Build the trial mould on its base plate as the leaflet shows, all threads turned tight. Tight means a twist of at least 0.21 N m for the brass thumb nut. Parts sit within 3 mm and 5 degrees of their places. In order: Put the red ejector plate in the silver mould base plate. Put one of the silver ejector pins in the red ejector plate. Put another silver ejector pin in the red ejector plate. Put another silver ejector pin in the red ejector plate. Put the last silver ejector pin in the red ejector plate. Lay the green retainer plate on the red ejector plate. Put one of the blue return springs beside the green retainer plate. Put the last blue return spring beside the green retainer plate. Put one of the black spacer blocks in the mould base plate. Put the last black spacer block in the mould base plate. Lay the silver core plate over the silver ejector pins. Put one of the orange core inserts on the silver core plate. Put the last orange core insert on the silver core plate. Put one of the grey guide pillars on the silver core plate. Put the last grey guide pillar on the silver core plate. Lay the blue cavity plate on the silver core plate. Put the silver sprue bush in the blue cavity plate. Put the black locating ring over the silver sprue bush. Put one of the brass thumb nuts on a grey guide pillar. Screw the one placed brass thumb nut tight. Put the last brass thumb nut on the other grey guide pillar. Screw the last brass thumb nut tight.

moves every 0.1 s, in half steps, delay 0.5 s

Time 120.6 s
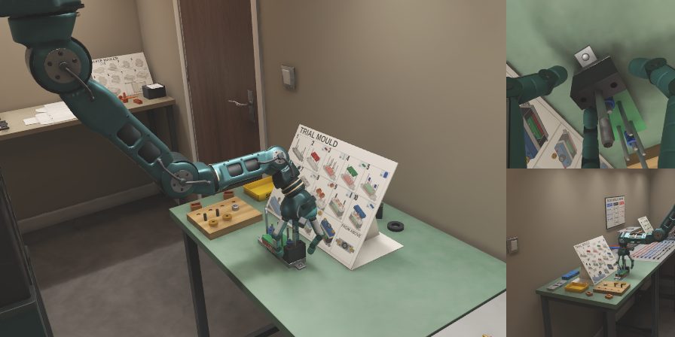C523 R517672518495600499413496548080t500457652i551529653m463521652e448606495

R521462459500506497500i501501500
R534462433500512497500t500496500i499500500
R544468416500514497500i498499500
R550472407500516497500i497498500
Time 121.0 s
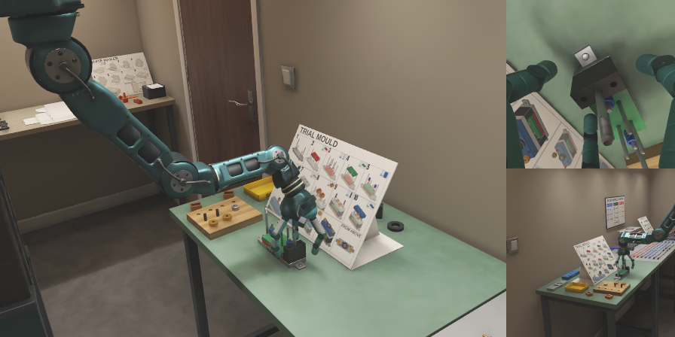C523 R518670518495600499413496549089t500451652i552530653m458525652e448606495

R551472406500516497500i496498500
R550472407500516497500i496497500
R545474406500514497500
R542476403500510497500
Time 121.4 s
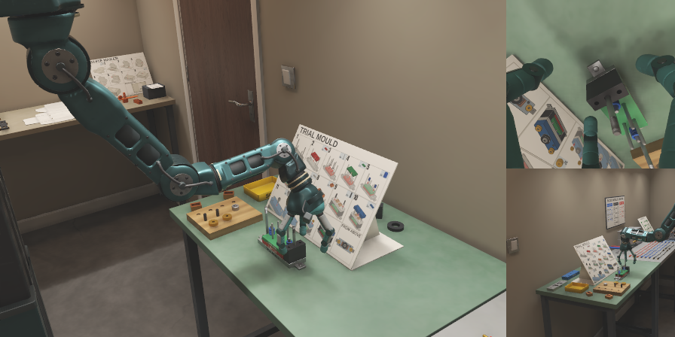C523 R524663505497600500416498555095t500446652i552530653m453527652e450606490

R535478399
R526480397500498497500
R516482396500490497500
R511482393500486500500
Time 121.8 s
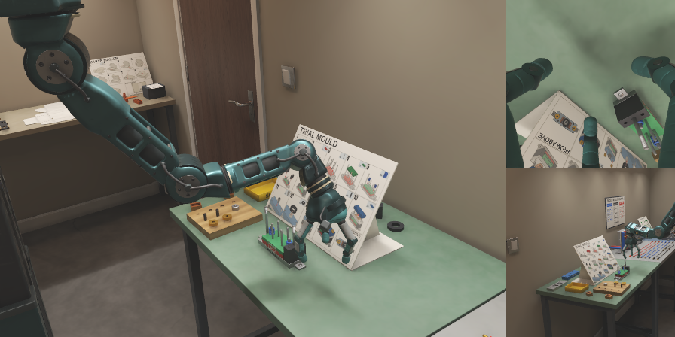C523 R535657482499600500424499565092t500446652i548528653m453527652e457603482

R509482392500484500500
R508484393499484499500
R507486395499484499500
R507486403500484500500
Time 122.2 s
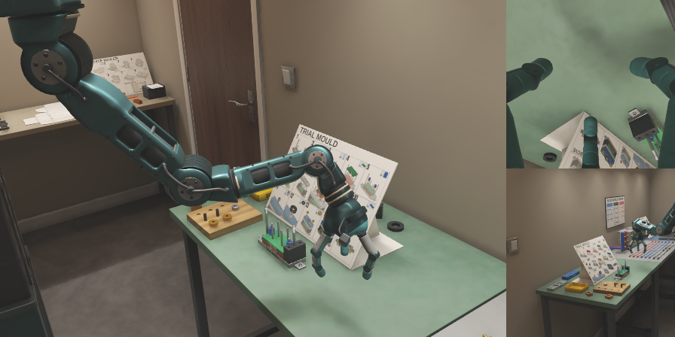C523 R540653459500600501422499562092t500446652i548528653m453527652e461601472

R504490428500488500500
R504492455499492499500
R500496479
hold
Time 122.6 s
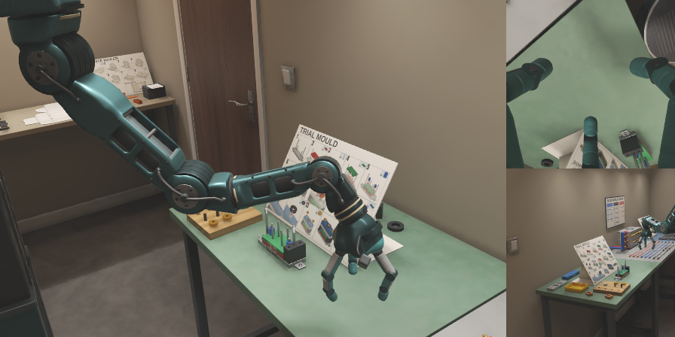C523 R542649439500600501415500553092t500446652i548528653m453527652e462598461

hold
hold
R489500517500508500500
R479500535500516500500
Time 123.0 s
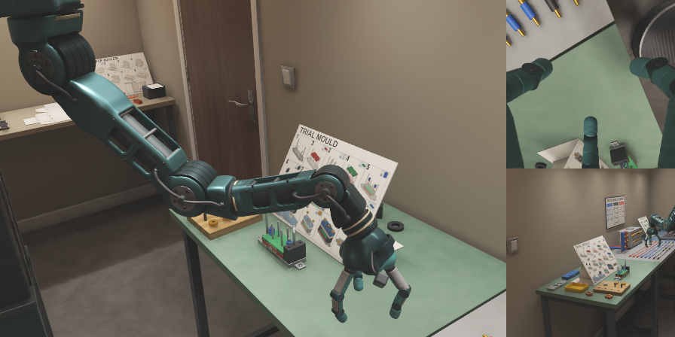C523 R542648427500600500412500548092t500446652i548527653m453527652e464596454

R464500557500524500500
R455498573501530501500
R453500579501532501500
R457500571499530501500
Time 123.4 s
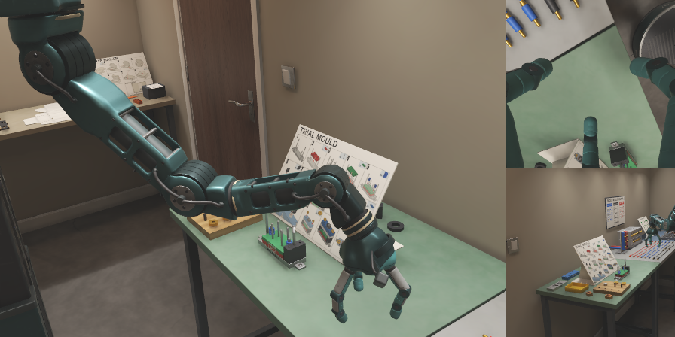C523 R542648429500600500413500550092t500446652i548527653m453527652e463597455

R468500552499522501500
R482500532501514501500
R491500513
R497500503
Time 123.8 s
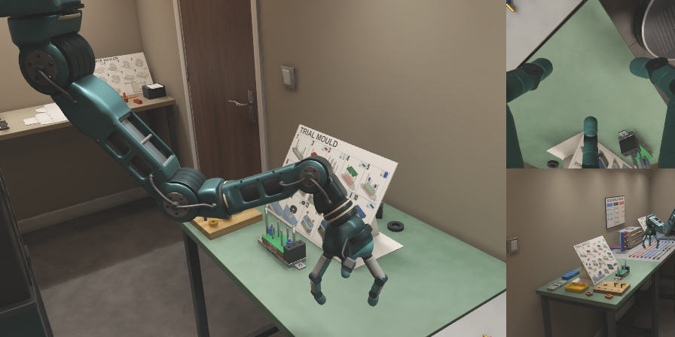C523 R533648443501600501425500566092t500446652i548527653m453527652e456604464

hold
hold
hold
B506500500
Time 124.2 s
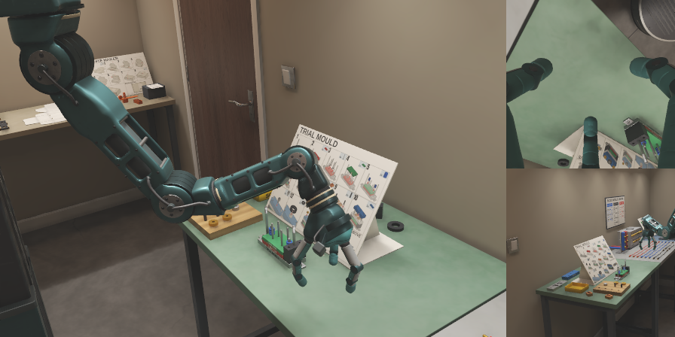C523 R528647451500600500434500575092t500446652i548527653m453527652e453607468

R500500500 B516500500
B527500497
B537499492
R509504505499502501500 B547499490
R506504503 B555499491
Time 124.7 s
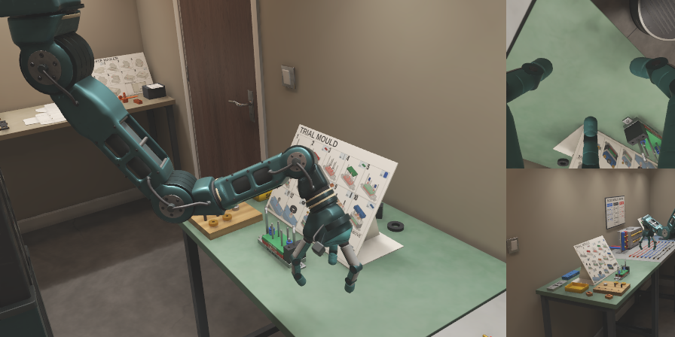C523 R529647453500600501433499574092t500446652i548527653m453527652e453607469

B560498493
B564498493
B566498496
B566498497
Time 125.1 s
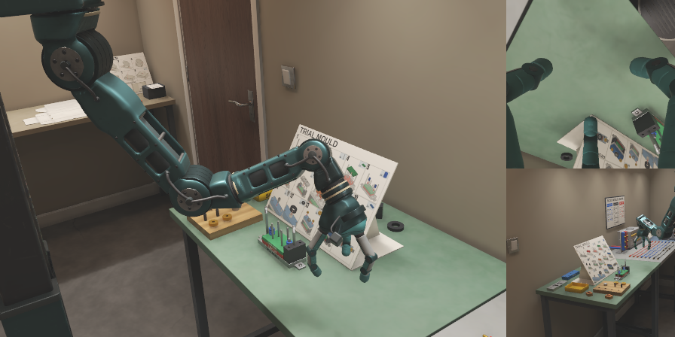C523 R542647460500600501433500574092t500446652i548527653m453527652e467607477

B565498498
B561498500
B555498501
B547499502
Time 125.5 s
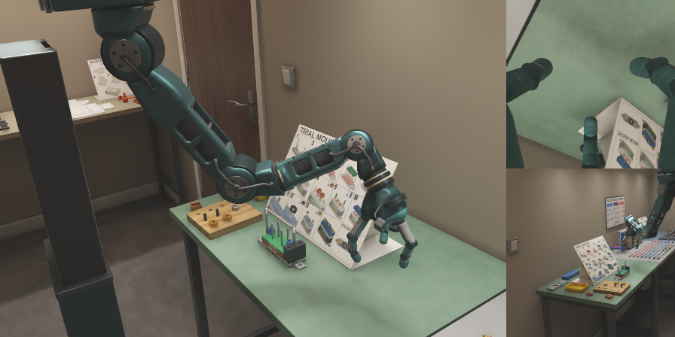C523 R566648472500600501434500575092t500446652i548527653m453527652e491606489

B538499503
B528499502
B517499502
hold
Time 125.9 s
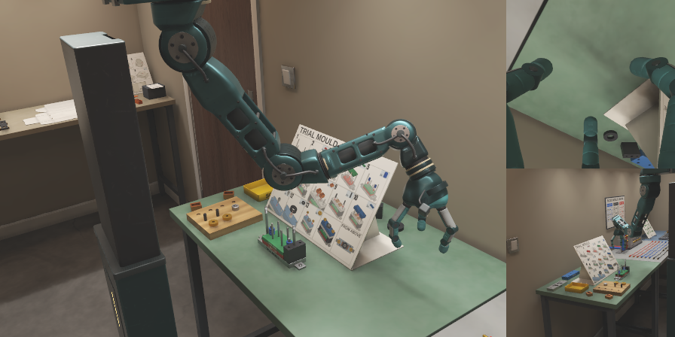C523 R590648483500600500435500576092t500446652i548527653m453527652e515606501

hold
hold
hold
hold
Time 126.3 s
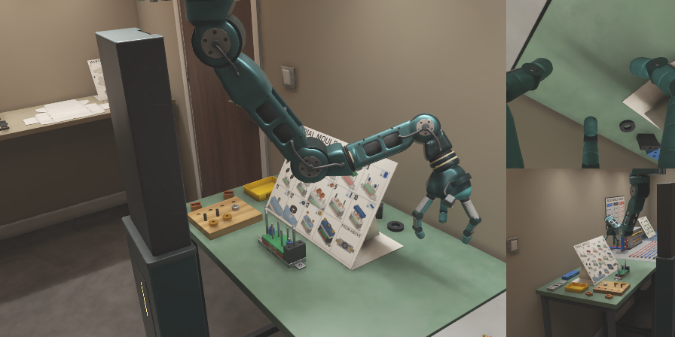C523 R602648490500600500435500576092t500446652i548527653m453527652e526606507

hold
R501516501m501500500 B500500500
R499526499t500504500i495497500m506497500
R496518499t500501500i498499500m501499500
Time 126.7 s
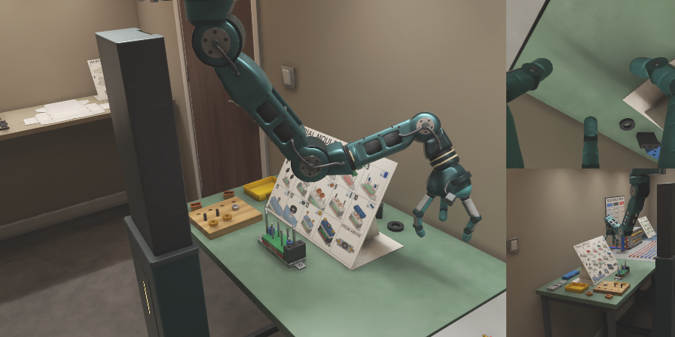C523 R601647490500600501434500575092t500446652i548527653m453527652e526606507

hold
hold
hold
R501502501
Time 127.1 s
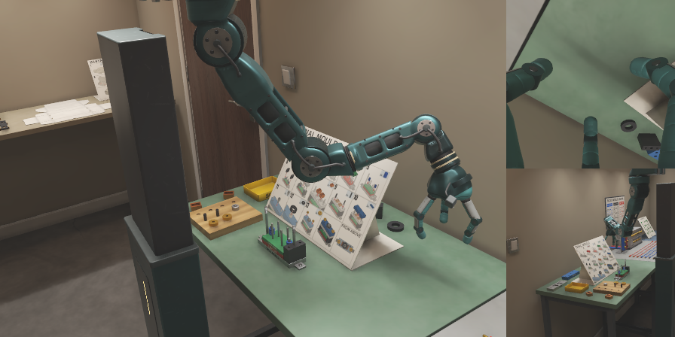C523 R601651490500600500434499575090t500447652i547527653m454526652e525607507

hold
B502500500
B506500500
B508500500
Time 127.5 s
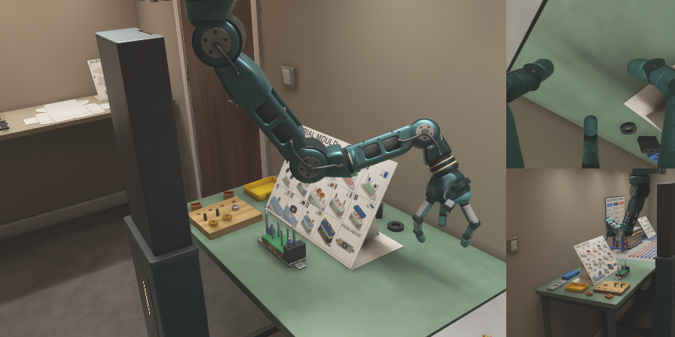C523 R601651490500600500434500575088t500447652i545526653m455526652e525607507

hold
hold
hold
hold
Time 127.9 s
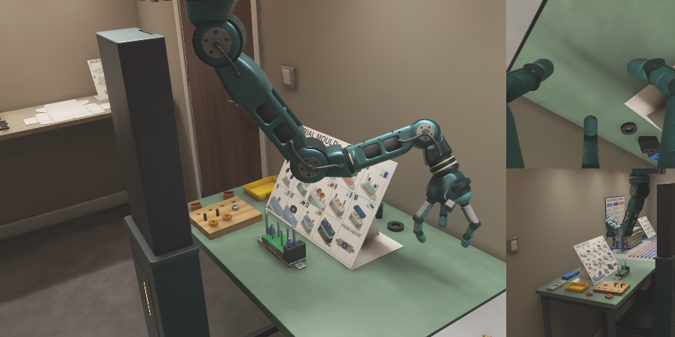C523 R602651490500600501434500575088t500447652i545526653m455526652e526607508

hold
hold
hold
R501504523
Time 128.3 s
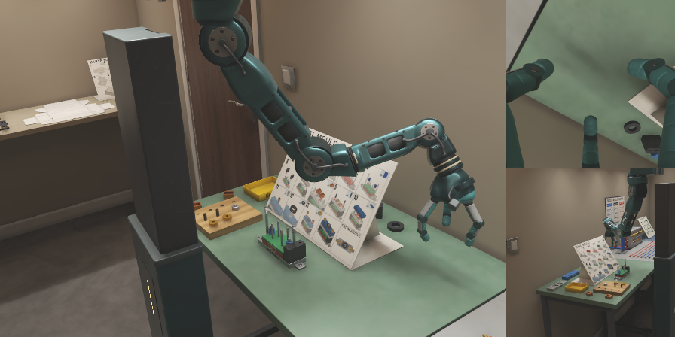C523 R604652491500600500434500575088t500447652i545526653m455526652e527607509

R498504547
R498506574
R499510594
R501512603
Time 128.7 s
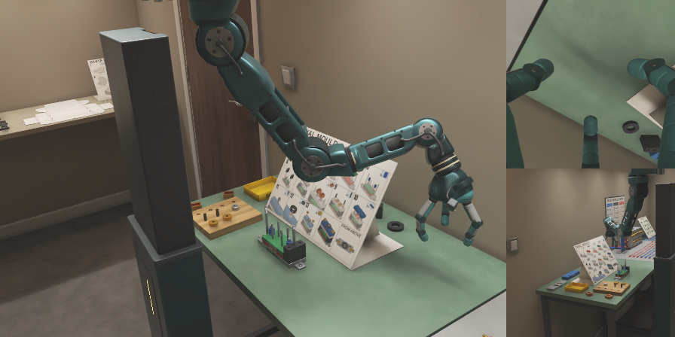C523 R603651491500600500434500575088t500447652i545526653m455526652e527607508

R502514605
R498514603500502500500
R492514601500506500500
R484514598500510500500
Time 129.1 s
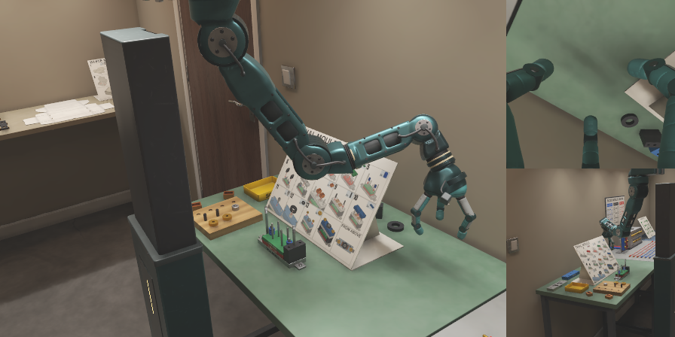C523 R603653508500600500434500575088t500447652i545526653m455526652e527607515

R476516595501516501500
R468520592501524501500
R462522592500528500500
R456524590500532500500
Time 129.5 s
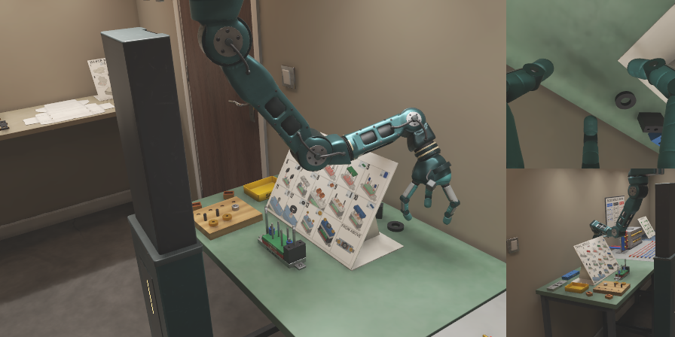C523 R603656531500600500437500577088t500447652i545526653m455526652e528605524

R455522591500532500500
R456522587500532500500
R460520580500530500500
R470514559501522501500
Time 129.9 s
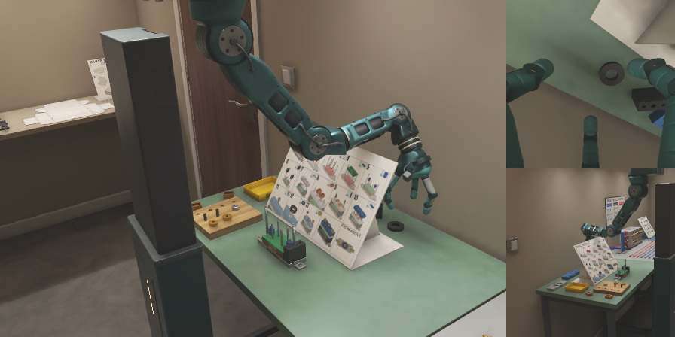C523 R596660549500600500449500586088t500447652i545526653m455526652e528603535

R482508538501514501500
R492504517
hold
R500500500500500500500
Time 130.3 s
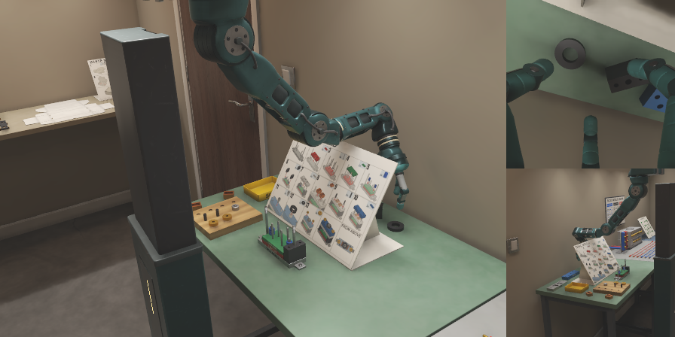C523 R586666569500600499473501596088t500447652i545526653m455526652e529597546

hold
hold
hold
hold
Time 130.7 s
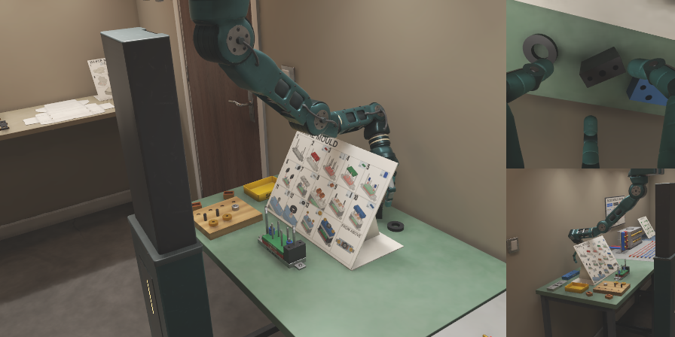C523 R585666573500600500477500597088t500447652i545526653m455526652e530594550

R500506500500504500500
R499514501500508500500
R499522501501508501500
R499524501501508501500
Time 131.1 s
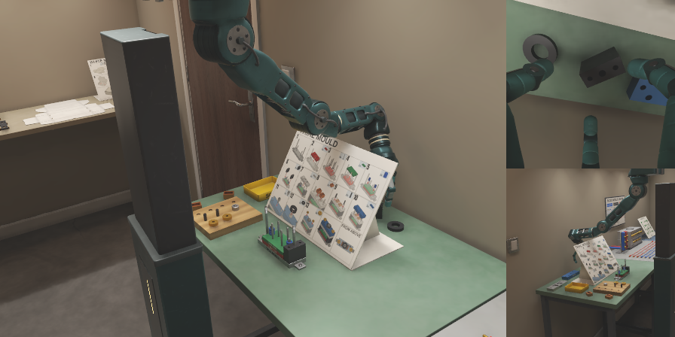C523 R585666573500600500477500597088t500447652i545526653m455526652e530593550

R500522500
R500520500
R499514499
R500508500
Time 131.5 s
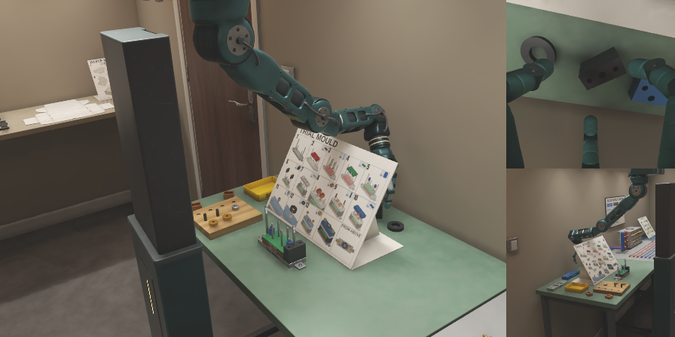C523 R584670573499600500482500598088t500447652i545526653m455526652e532591552

hold
hold
hold
Rt500505500i496498500m504497500
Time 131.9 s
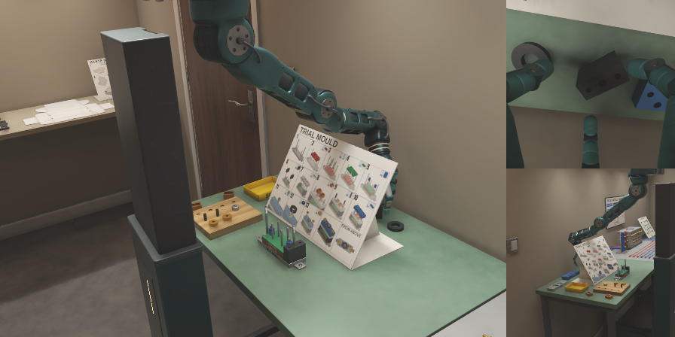C523 R584674573499600500483500599088t500447652i545526653m455526652e535587554

hold
Rt500505500i496498500m504497500
Rt500505500i501500500m504498500
Rt500505500m504498500
Rt500505500i501501500m504498500
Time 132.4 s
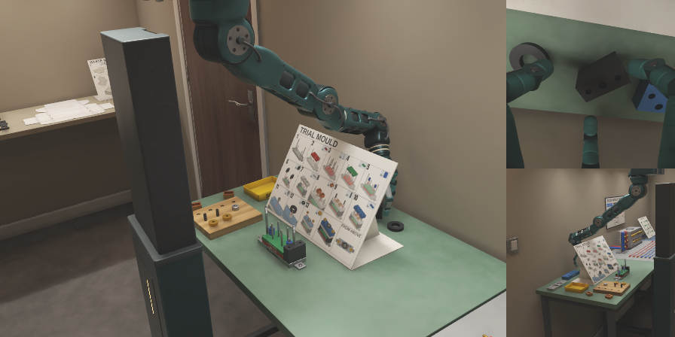C523 R584674573499600500483500599084t500450652i544525653m456525652e536585554

Rt500505500m504498500
Rt500505500m504498500
Rt500505500m504498500
Rt500505500m504498500
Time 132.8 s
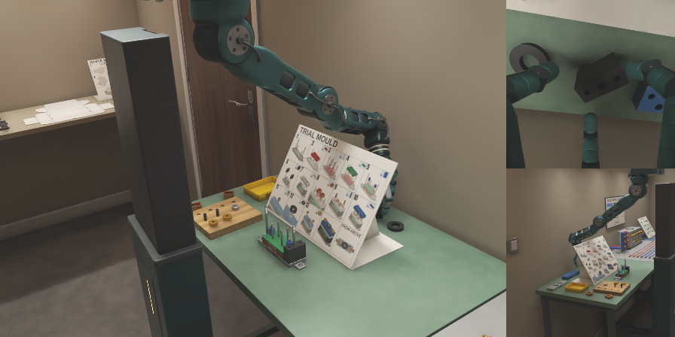C523 R584674573499600500483500599077t500455652i543525653m460523652e536585554

Rt500505500m504498500
Rt500505500m504498500
Rt500505500m504498500
Rt500505500m504498500
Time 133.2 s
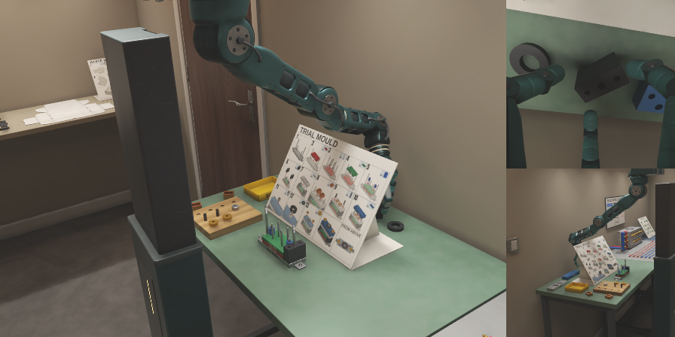C523 R584674573499600500483500599069t500462652i544525653m465520652e536585554

Rt500505500m504498500
Rt500505500m504498500
Rt500505500m504498500
Rt500505500m504498500
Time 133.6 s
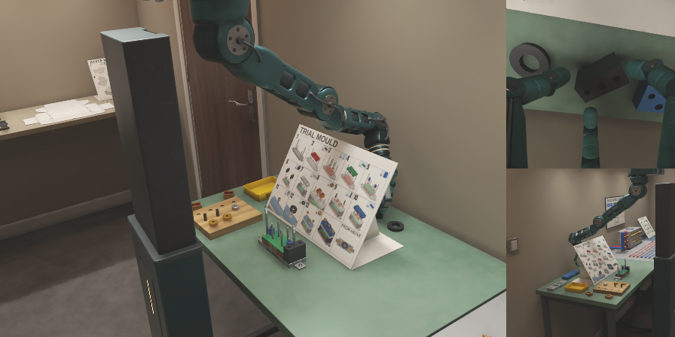C523 R584674573499600500483500599061t500468652i544525653m470518652e536585554

Rt500505500m504498500
Rt500505500m504498500
Rt500504500m504498500
Rt500505500m504498500
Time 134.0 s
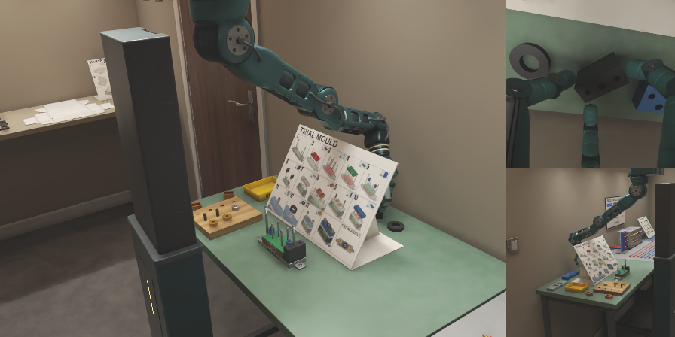C523 R584674573499600500483500599055t500474652i544525653m474515652e536585554

Rt500500501m504498500
Rt500504498i494497499m505497498
Rt500512494i483490497m515491492
Rt500520489i473485493m524486486
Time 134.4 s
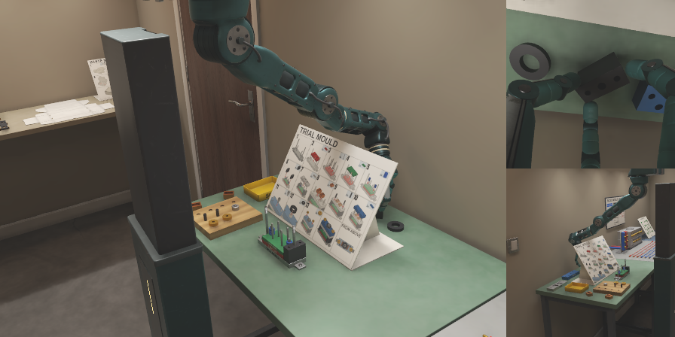C523 R584674573499600500483500599048t500480652i544525653m478513652e536585554

R500496500t500518490i476486493
R500492500t500514493i486492497m518489491
R500486500i489494497
R500480500m517489490
